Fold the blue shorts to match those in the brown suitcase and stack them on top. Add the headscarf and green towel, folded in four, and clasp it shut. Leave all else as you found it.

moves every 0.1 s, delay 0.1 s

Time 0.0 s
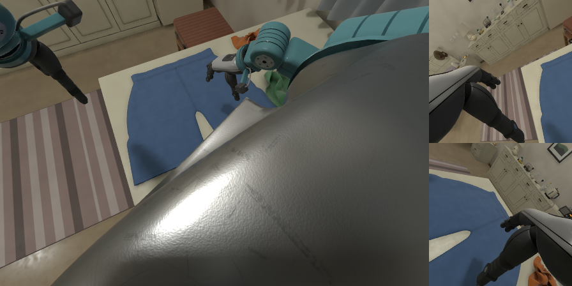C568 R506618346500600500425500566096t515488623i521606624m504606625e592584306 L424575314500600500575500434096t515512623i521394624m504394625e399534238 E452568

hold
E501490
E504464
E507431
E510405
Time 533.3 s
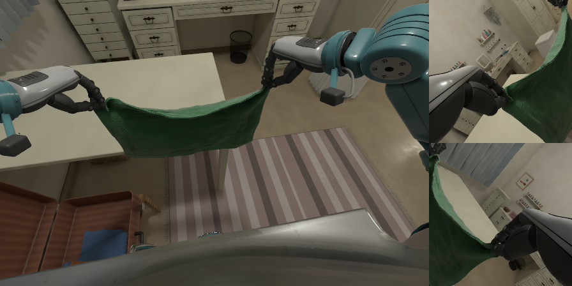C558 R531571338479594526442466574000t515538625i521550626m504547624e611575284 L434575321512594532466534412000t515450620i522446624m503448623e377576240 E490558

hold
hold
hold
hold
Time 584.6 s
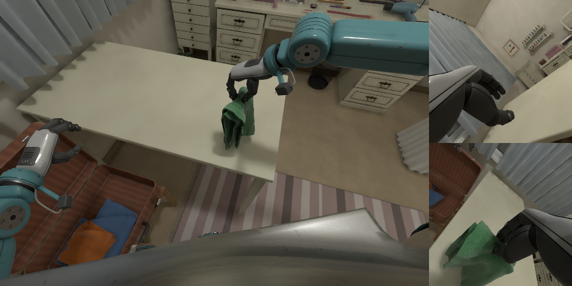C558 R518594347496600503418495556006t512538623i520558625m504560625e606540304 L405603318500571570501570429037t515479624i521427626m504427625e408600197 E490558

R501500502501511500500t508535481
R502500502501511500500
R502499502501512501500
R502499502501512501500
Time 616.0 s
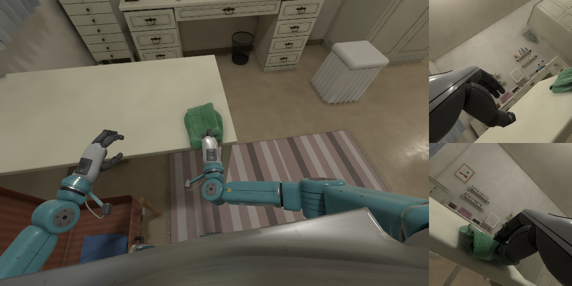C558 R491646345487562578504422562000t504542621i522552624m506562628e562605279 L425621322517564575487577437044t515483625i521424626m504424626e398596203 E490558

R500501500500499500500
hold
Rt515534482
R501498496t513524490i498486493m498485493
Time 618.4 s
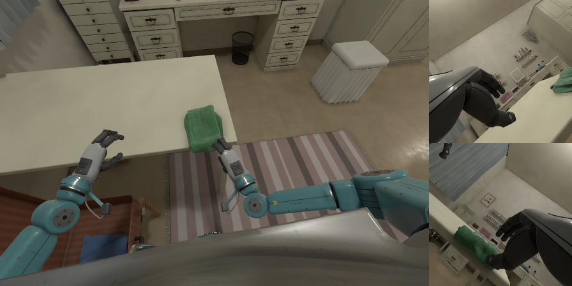C558 R504641329463559572474419553043t515518624i521576626m504576625e591596280 L425621322517564575487577437044t515483625i521424626m504424626e398596203 E490558

R508498495500495499500
R505499497500497500500
Re501497503
R500500500
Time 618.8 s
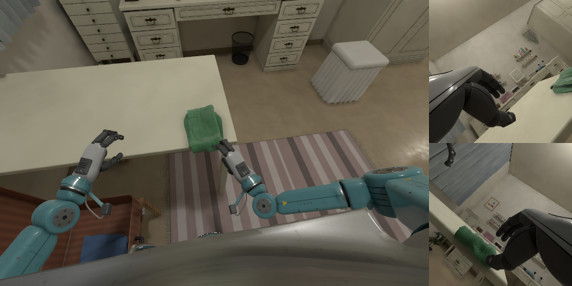C558 R506641327460559570471419551044t515517624i521576626m504576625e595594280 L425621322517564575487577437044t515483625i521424626m504424626e398596203 E490558

hold
L501501500i500499500
L508506499
L515512499501501500500
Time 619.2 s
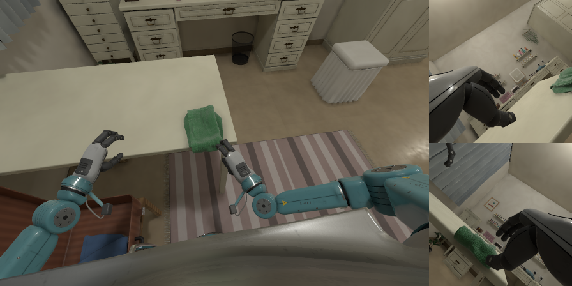C558 R506641327460559570471419551044t515517624i521576626m504576625e594594281 L427622322517564575487577437044t515483625i521424626m504424626e399597203 E490558

L519515498
L519516498t500501500i500499500m500499500
L519516498501501500500
L518515499
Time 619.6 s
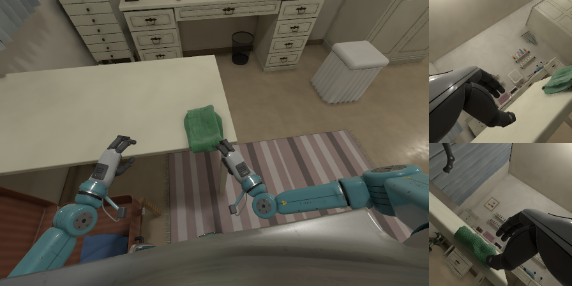C558 R506641327460559570471419551044t515517624i521576626m504576625e594594281 L434628322517563575486577438045t515483625i521423626m504423626e402599204 E490558

L518515499
L519516498500501500500
L519516498501501500500
L518515498501501500500t500501500i500499500m500499500
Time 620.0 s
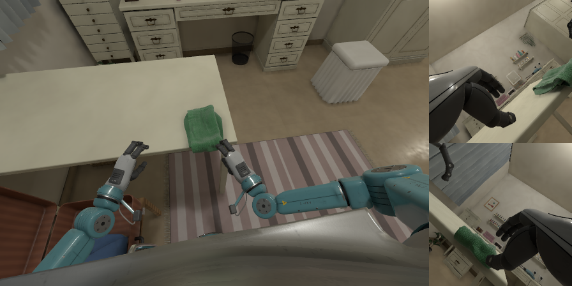C558 R506641327460559570471419551044t515517624i521576626m504576625e594594281 L442634321518562576485578439046t515484625i521423626m504423626e405602205 E490558

L518515498
L518515499500501500500
L512509499
hold
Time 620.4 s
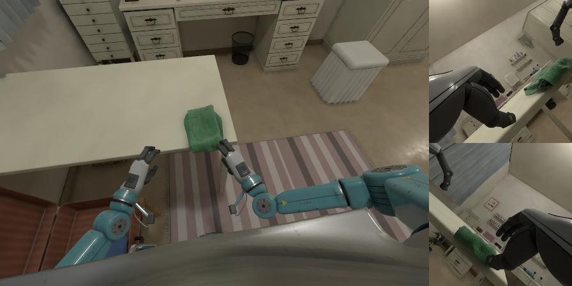C558 R506641327460559570471419552044t515517624i521576626m504576625e594594281 L450641320519562576484579440047t515484625i521422625m504422626e410605208 E490558

hold
L499500500
Rt500498500i500502500m500502500 L501501500t500501500i500499500m500499500
R501503503500499500500 L507502501501501499500
R502507505501498500500m500502500 L514504501502501499500t500502500i500498500m500498500
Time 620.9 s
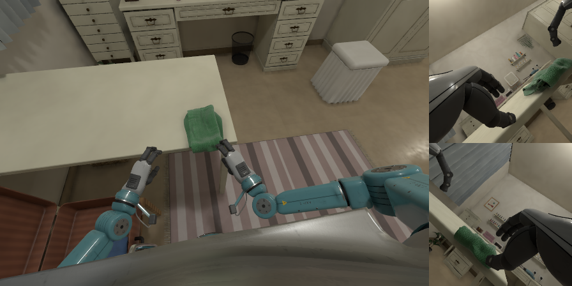C558 R506641328460559570471419551046t515516624i521577626m504577625e594594281 L451641320520561576485579441048t515485625i521421625m504421626e410605208 E490558

R502509507502498500500t500497500i500502500m500503500 L517504501i500498500
R502508507501498501500t500498500i500502500 L518504501502501500500t500502500
R502508506501498501500t500496500i500504500m500504500 L518504501t500502500i500498500m500498500
R502508506501498501500t500498500i500502500m500502500 L518504501502501499500t500502500i500498500
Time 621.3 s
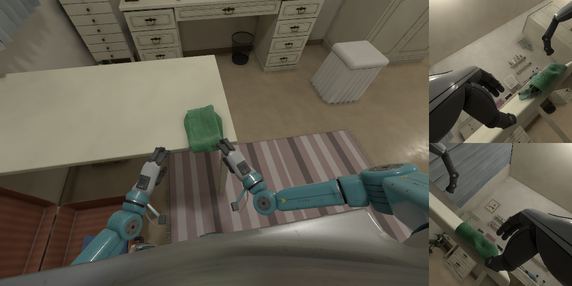C558 R507645331457557570470418549051t515514624i521580626m504580625e593594282 L459643321521559578484581443052t515487625i521419625m504420626e415608210 E490558

R501508507t500496500i500504500m500504500 L518505500t501502500i500498500m500498500
R502508507501499501500t500498500i500502500m500502500 L518505500501501499500t501502500i500498500m500498500
R502508507501498501500t500496500i500504500m500504500 L517505501502501500500t500503500i500498500m500498500
R501508507501498500500t500498500i500502500m500502500 L517504501502501500500i500498500m500498500
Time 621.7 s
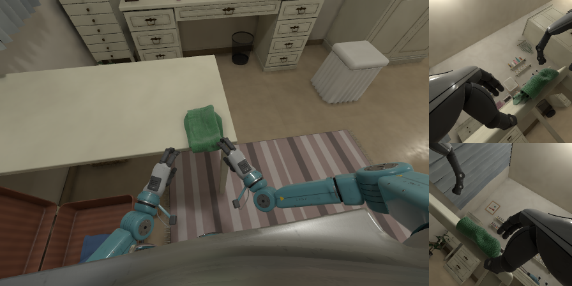C558 R508648333455555570470417547058t515510625i521583626m504584625e591595282 L466645321523557579484582445057t515489625i521417625m504417626e419609213 E490558

R499507508501499500500t500497500i500503500m501503500 L516505501501501499500t500503500i500498500m500498500
R497506510501499501500 L515506500501501499500i500497500m500497500
R494504513 L513506500t500502500
R491503514501500500500m500501500 L513506501501500500500t500503500i500497500m500497500
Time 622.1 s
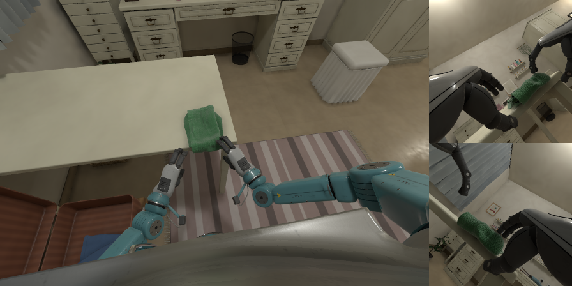C558 R506651338453554570470416545063t515508625i521586626m504586625e587596284 L473647321524555580484583447062t515492625i521414626m504414626e423611215 E490558

R490503515501500500500 L512507501501500500500
R490503514 L511507500
R494501509 L507504500
hold
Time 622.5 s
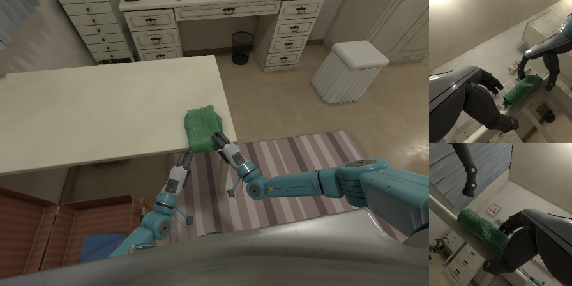C558 R503652343453553570470415544064t515508625i521586626m504587625e582597286 L477650322524554580484584448066t515494625i521412626m504413626e427612217 E490558

R500500500
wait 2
Rt500504500i500496500m500495500
hold
Rt500504500i500495500m500495500
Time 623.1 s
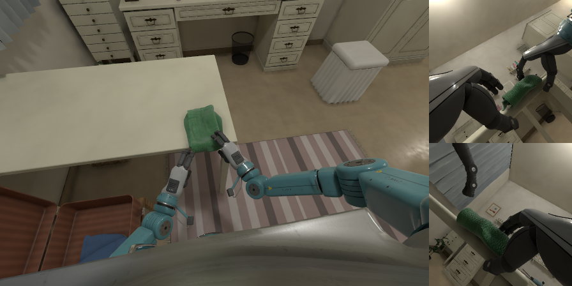C558 R503652343453553570470416544058t515510625i521583626m504583625e582597286 L477650322524554580484584448066t515494625i521412626m504413626e427612217 E490558

Rt500501500i500499500m500499500
Rt501507500i500496500m500498500
Rt501500500i500499500m500499500
Rt500506499i500495499m500497499
Rt500499500i500501500m500499500
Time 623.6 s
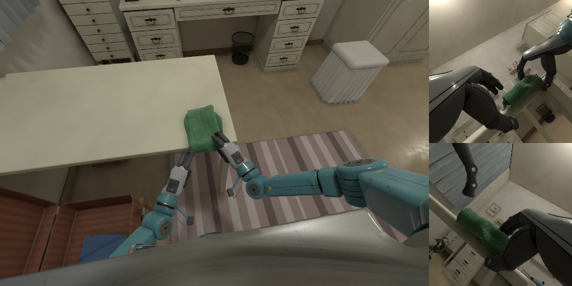C558 R503652343453553570470416544048t515516624i521578625m504580625e582597286 L477650322524555580484584448066t515494625i521412626m504413626e427612217 E490558

Rt500504500i500495500m500495500
Rt500504500i500495500
Ri500495500m500495500
Rt499500500i500499500m499500500
Rt500504500i500497500m500498500
Rt500501500i500498500m500498500
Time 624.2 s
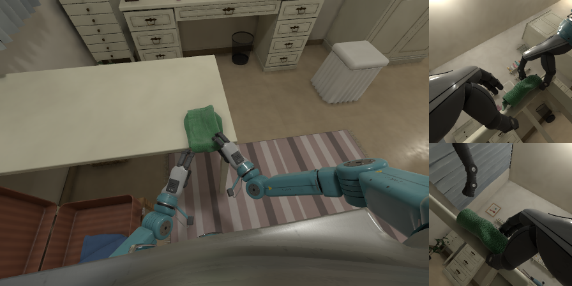C558 R503652343453553570470416544038t515520624i521573625m504574625e582597286 L477650322524555580484584448066t515494625i521412626m504413626e427612217 E490558

Rt500503500i500497500m500498500
Rt500509498i500494499m500496499
Rt501514497i500491498m500495499
Rt501510498
Rt501509498i499492498m500495499
Rt500507499i499493499m500495499
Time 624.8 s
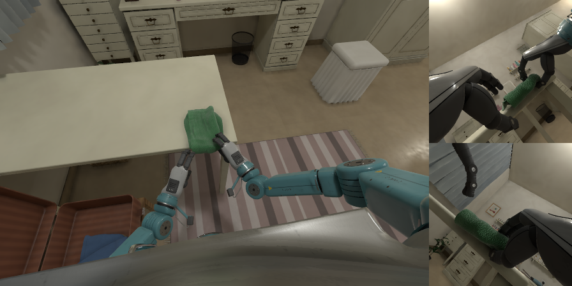C558 R503652343453553570470415544022t516531622i521566624m504569624e582597286 L477650322524554580484584448066t515494625i521412626m504413626e427612217 E490558

Rt500507499
Rt500506499i500494499m500496500
Rt500506499i500493499m500496500
Rt500507498i500492498m500495499
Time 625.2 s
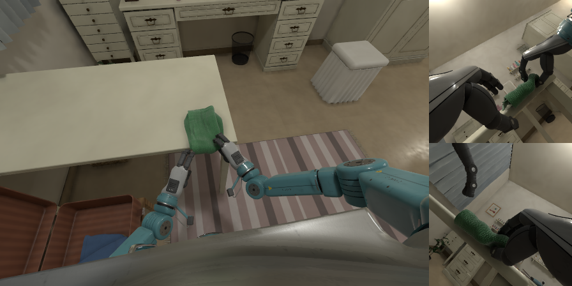C558 R502652343453553570470415544013t516536622i521563624m504565624e582597286 L477650322524554580484584448066t515494625i521412626m504413626e427612217 E490558

Rm500495499
Rt500508498i500492498m500495499
hold
Ri500492498
Rt500508498i500491498m500495499
hold
Rt500509497m500494498
R500501498t500510497i499490497 L500500500501500500500t500504500i500497500m500496500
R501501495501500501500 L501500501
R501501493 L502500502501500499500t500506500i500494500m500494500
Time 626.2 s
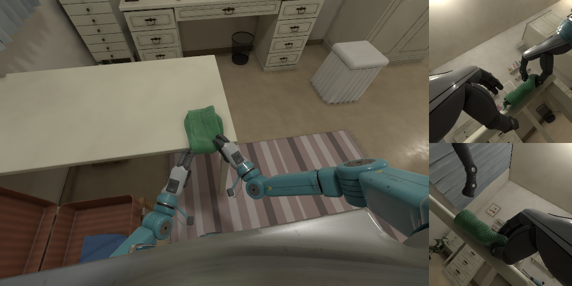C558 R503652343453553570470415544012t516536623i521562625m504564625e582597286 L477650322524554581484584448067t515494625i521412626m504412626e427612217 E490558

R501500492500501500500m501494498 L502500502501500499500
R501500493 L502501503
R501500496 L502501505501500500500
R501500498m500494498 L502501507
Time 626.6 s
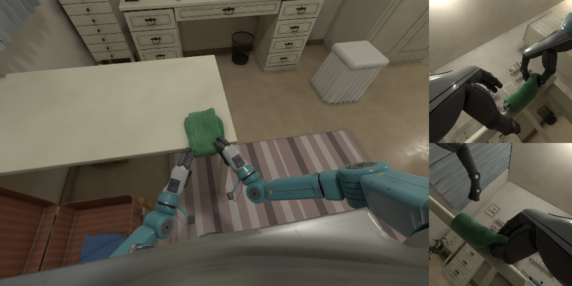C558 R503652340453553571471415544011t516536623i520561625m504563625e583598284 L478650323524553581485585449079t515500625i521406626m504406626e427612219 E490558

R501500498 L501501508501500500500
R500500498i500491497 L501501508501500500500i500499500m500499500
R500500498 L502502507501500500500
R500499498 L502501508502500499500t500501500
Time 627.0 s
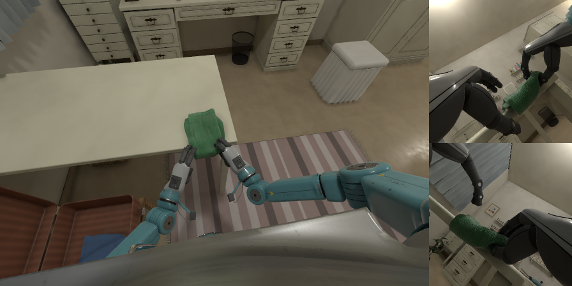C558 R503652339453553571471415544011t516536623i521561625m504563625e584598284 L479650326524551582485586451080t515501625i521406626m504406626e429612223 E490558

R500499498 L501501508
R500500498 L501501506
hold
hold
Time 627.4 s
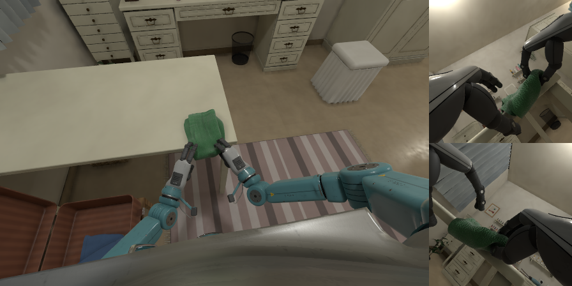C558 R503651338453553571471415544011t516536623i521561625m504563625e584598283 L479650329525550583486587452081t515502625i521405626m504405626e429613226 E490558

hold
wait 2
L500505501503500499500
L501510501507500498500
L502511501508499498500
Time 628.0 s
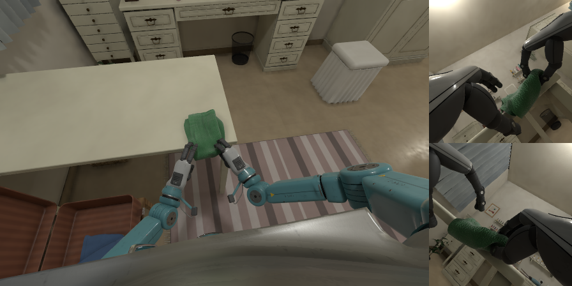C558 R503651338453553571471415544011t516536623i521561625m504563625e584598283 L479652329525547585487588455081t515502625i521405626m504405626e431613229 E490558

L503510501508500498500
Rt500511497 L503507505506500498500
L502503509503500499500
L502501511502500500500
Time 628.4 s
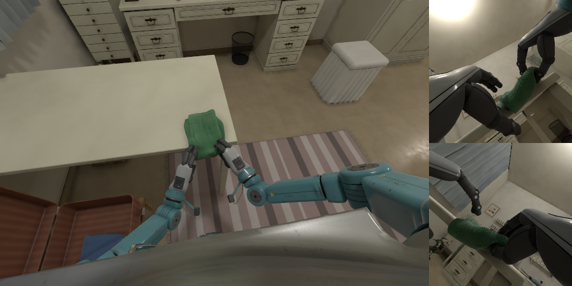C558 R503651338453553571471415544011t516536623i521561625m504563625e584598283 L481655331526537589490593464081t515502625i521405626m504405626e436612237 E490558

Rm500494498 L503501512
Ri500490497 L503501512501500500500
L503501512
L503501512501500499500
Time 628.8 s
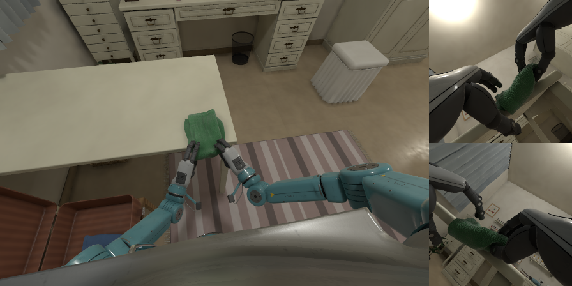C558 R503651338453553571471415544010t516536623i521560625m504563625e584598283 L482655336526535590490594466081t515502625i521405626m504405626e440611244 E490558

Rm500493498 L503500511
Rt500512496 L502500507
L500500503
Ri499490497
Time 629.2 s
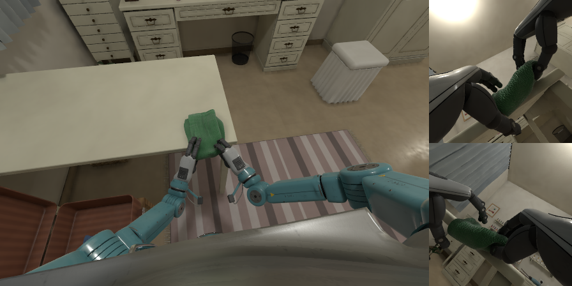C558 R503651338453553571471415544010t516536623i521560625m504562626e584598283 L483655339527534590491594467081t515502625i521405626m504405626e443609248 E490558

L500500500
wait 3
L501500499
hold
hold
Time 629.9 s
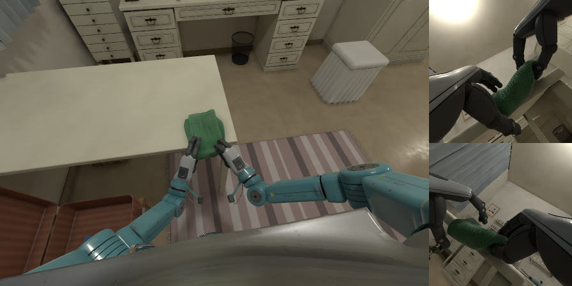C558 R503651338453553571471415544010t516536623i521560625m504562626e584598283 L483655340527534590491594467081t515502625i521405626m504405626e443609248 E490558

hold
L499499501t500497500i500504500m500504500
L499498501t500494500
L500498500t500491500i500504500m500504500
L500498500t500496500i500506500m500506500
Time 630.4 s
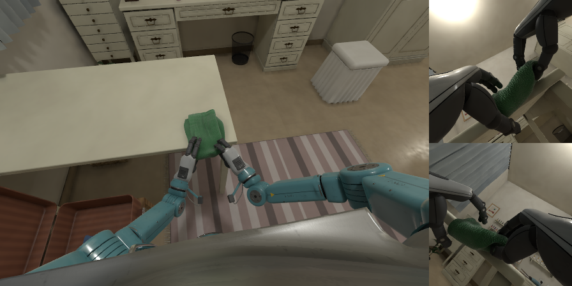C558 R503651338453553571471415544010t516536623i521560625m504562626e584598283 L483655340527534590491594467076t515499625i521408626m504408626e443609248 E490558

L500497500501500501500t500493500i500509500
L500497501i500506500m500507500
L500497500500500500500t500491500i500504500
L500497500t500491500i500506500m500507500
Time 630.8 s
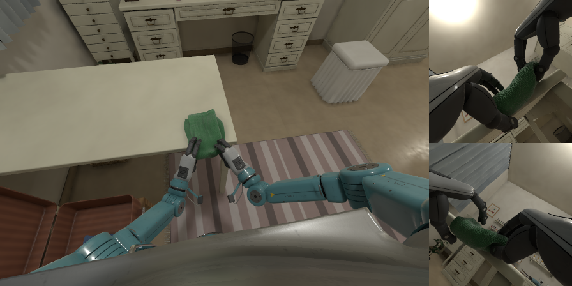C558 R503651338453553571471415544010t516536623i521560625m504562626e584598283 L483654340526534590490594468059t515490625i521416626m504415626e442610247 E490558

L500498500t500491500i500510500
L500498500t500491500i500506500m500507500
L500497499t500497500i500505500m500506500
L499497499t500496500i500506500m500506500
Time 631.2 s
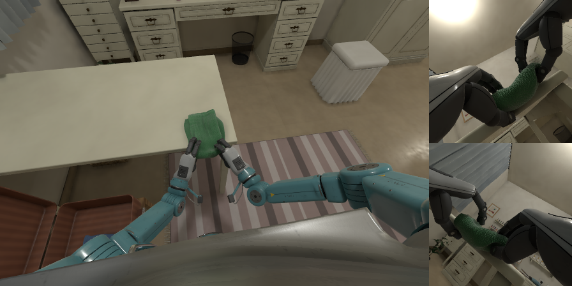C558 R503651338453553571471415544010t516536623i521560625m504562626e584598283 L483653340526534590490594467043t515481625i521424626m504421626e441610246 E490558

Lt500497500m500506500
Lt500497499i500502499m500501499
Lt501491498i500505499m500504499
Lt501486496i499508498m500505498
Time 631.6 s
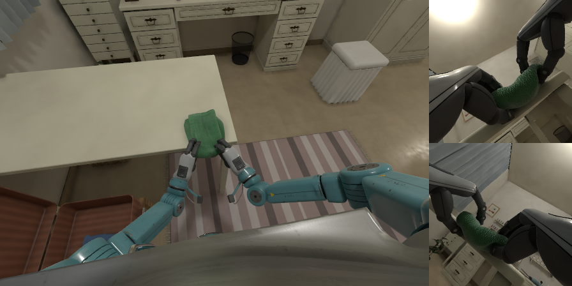C558 R503651338453553571471415544010t516536623i521560625m504562626e584598283 L482652339526534590490594467033t515477625i521429625m504428625e440611245 E490558

Lt501485497i499509498m500506499
Li500507498
Lt501491498i500507499m500503500
Lt501491498i500508499m500503500
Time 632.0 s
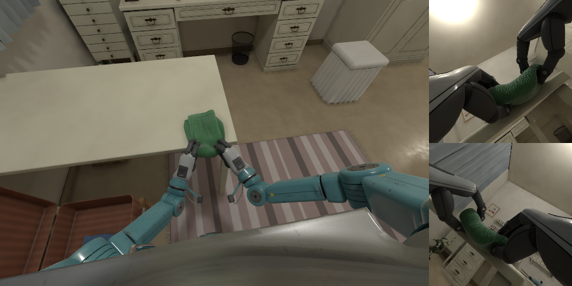C558 R503651338453553571471415544010t516536623i521560625m504562626e584598283 L482652340526534590490594467018t516467623i521434624m504433624e440610245 E490558

Lm500503499
Lt501491498i500509498m500504500
Lt501490497i500510497m500504499
hold
Lt501489497m500503499
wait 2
Li499510498
Lm500504500
Li499510497m501504499
Lt502489497i499511497e506501497
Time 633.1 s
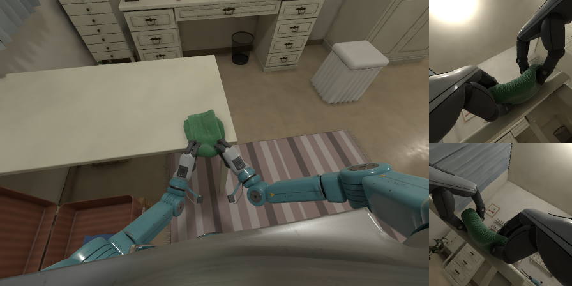C558 R503651338453553571471415544010t516536623i521560625m504562626e584598283 L483652340526534590490594467012t515465623i521436625m504437625e440610245 E490558

Lm500504499e510502494
Lm500504499e511502493
Le510502494
R500496501499500500500 L500497500498500500500t502488496i499511496m500505498
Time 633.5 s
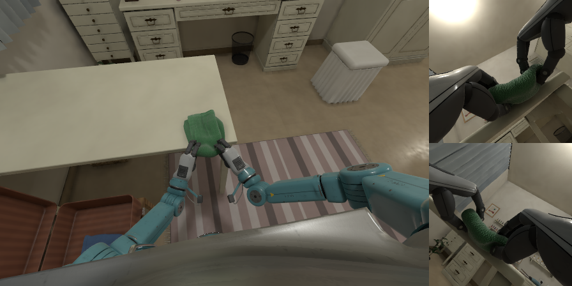C558 R503651338453553571471415544010t516536623i521560625m504562626e584598283 L482652340526534590490594468012t515464623i521437626m504438625e443611243 E490558

R500489501497500500500e509492506 L500490501494500499500
R500484501496499499500 L500486501492500498500
R500483501496499499500 L500484501491500498500m500504499
R500482502496500500500 L500484501491500498500
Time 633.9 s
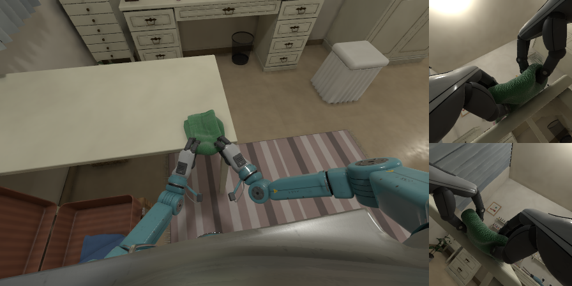C558 R503647338453556568470417547010t516536623i521560625m504562626e588595285 L483648340527542587492591459011t514464623i521437625m504438625e442612235 E490558

R500482502496500500500t501513496 L499484502491500498500
R500482503496500499500 L499483502492500498500
R499482506496500499500i500490497m501494498 L499483503492500498500
R499482507495500499500 L499484505492500499500i500510497
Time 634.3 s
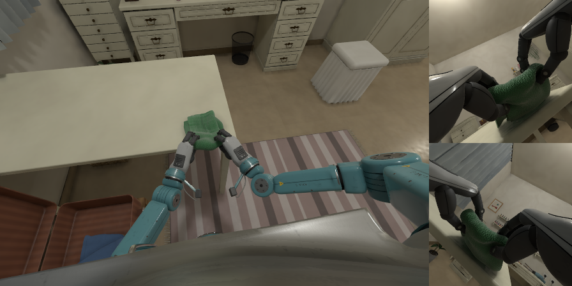C558 R503638340454561564469421553010t516535624i521559625m504561626e594590287 L482641341529553580494584446011t514464623i521438625m504438625e440613227 E490558

R499482506495500499500m501493497 L499484506493500499500
R499482507495500500500t500515495i499490496 L499484505492499498500
R499483507495499499500 L499484505492499498500
R499482507496500499500m500494498e506487509 L499483505492500499500i499510497
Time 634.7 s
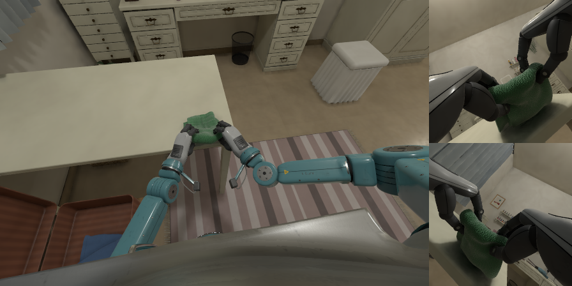C558 R503631343455567559468426559010t516535624i521558625m505561625e597585289 L482634343529562573496577437011t514465623i521438625m504438625e444613225 E490558

R500482506496500499500 L499484505492500499500
R500482507495500499500t501515495 L498484506493500499500t503487496e505499505
R499482509494500499500 L499484506493500499500e499500508
R498483509494500499500 L498484507494500499500e498500510
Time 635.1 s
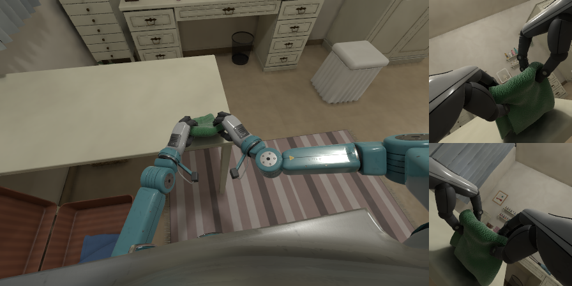C558 R503624345456571555467430564010t516534624i521558625m504560625e599581292 L481628345530568567497571429011t514465623i521438625m504438625e447613226 E490558

R498483509494500499500 L498484508494500499500m500504499e498500511
R499483509495500499500 L499483507494500499500i500510497e496499513
R499483509495500499500 L499483507494500499500e493499514
R499483509494500499500 L499484507494500499500e491498516
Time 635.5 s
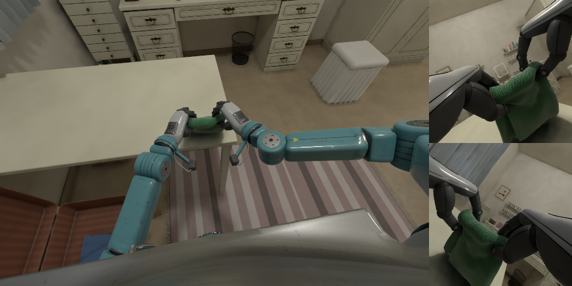C558 R502617349457576549466436569010t516534624i521557625m504560625e600575296 L481621347532574560498564423011t514465624i521439625m504439625e445613231 E490558

R499483509494500499500 L498484507494500499500i499510497e492498517
R499483509494500499500 L498484507494500499500
R499483509494500499500 L499484507494500499500
R499482509494500499500 L499483507495500499500t503485496m501504499e498496517
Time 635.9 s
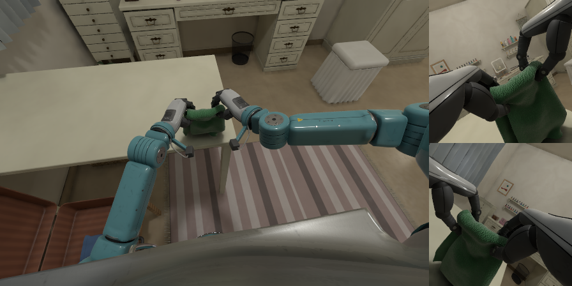C558 R501609353458581541465444575010t515534624i521557625m504560625e600567301 L480614350533579552499556417011t514466624i521439625m504439625e443612239 E490558

R499482507495500499500 L499483505495500499500e491496518
R499482505495500499500 L499482504495500499500t503485495e487495519
R499482505495500499500 L499482504496500499500t503485495i499511496m500505498e485494520
R500481505496500499500 L499481504496500499500e485493520
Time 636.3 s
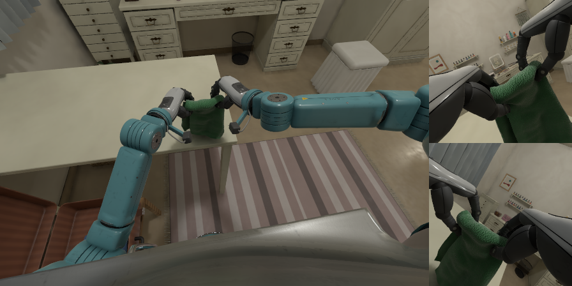C558 R501601355459584534464450579010t515534624i521557624m504560625e600560304 L480606352534582547500550413011t514465624i521439625m505439625e438610247 E490558

R500482505496500499500 L500482503495500499500e485491521
R500481505496500499500 L500482503495500499500e484490522
R499481505496500500500 L499482504496500499500e484489522
R499482505496500500500 L499481504496500499500e485487522
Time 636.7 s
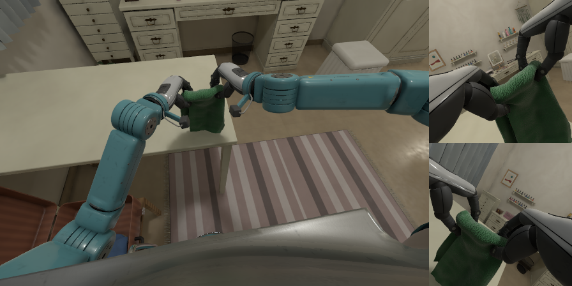C558 R501594357460586530464455581010t515534624i521557624m504560625e600554306 L480600353535584542500545411010t513465624i521440625m504440625e433607254 E490558

R499482505495500499500 L499481504496500500500t503484495e485485522
R500486504496500499500 L499486502496500500500e488488517
R500493502 L499494501
hold
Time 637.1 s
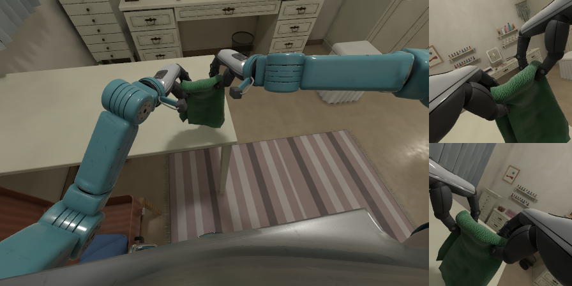C558 R500588358460588525464460584010t515534624i521557624m504559625e599547308 L480593354535586538501540408011t513466624i521440625m504440624e427601263 E490558

hold
hold
hold
hold
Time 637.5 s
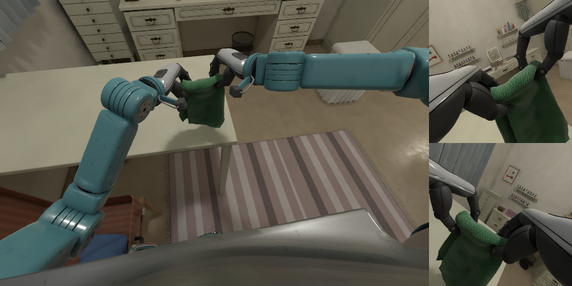C558 R500588358460588525464460584010t515534624i521557624m504559625e599547308 L480593355535586537501540408011t513466624i521440625m504440624e427601264 E490558

hold
hold
hold
hold
hold
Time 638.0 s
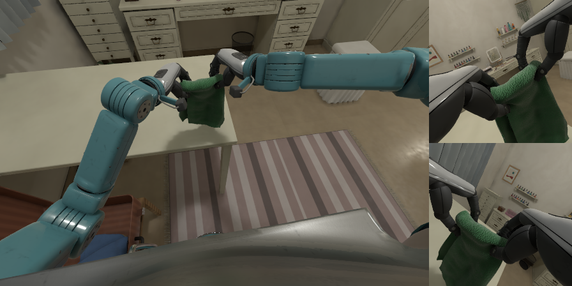C558 R500588358460588525464460584010t515534624i521557624m504559625e599547308 L480593355535586537501540408010t513466624i521440625m504440624e427601263 E490558

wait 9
B500500505
B499501512
B499501519
B499501525
